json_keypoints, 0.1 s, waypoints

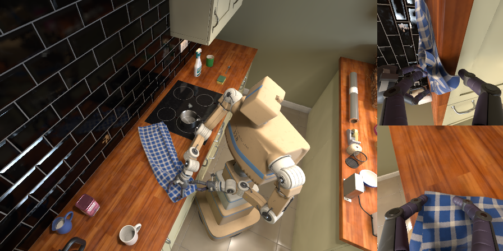R 521 44 941, 57 23 -79, 37 -93 0, 48, tips 0 -33 146, 0 32 147. L 382 18 910, 86 -44 -26, -23 12 -97, 69, tips 0 43 146, 0 -42 147. Camera 625 515 2165, -24 -60 -77, -94 34 3
{"right": {"points": [452.4, 15.7, 1035.2, 508.2, 75.2, 940.8, 533.6, 12.1, 940.6], "thumb": [0.0, -32.5, 146.3], "index": [0.0, 32.1, 146.7]}, "left": {"points": [279.3, 71.2, 940.8, 372.1, 23.5, 866.7, 392.7, 13.2, 952.3], "thumb": [0.0, 43.4, 146.2], "index": [0.0, -41.7, 146.5]}}

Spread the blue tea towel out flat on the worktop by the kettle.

{"right": {"points": [451.0, 15.6, 1034.1, 508.0, 74.8, 940.5, 533.2, 12.6, 940.6], "thumb": [0.0, -32.7, 146.3], "index": [0.0, 31.5, 146.6]}, "left": {"points": [277.4, 71.9, 944.8, 371.9, 23.5, 877.7, 389.1, 14.8, 949.3], "thumb": [0.0, 35.7, 146.2], "index": [0.0, -33.9, 146.6]}}
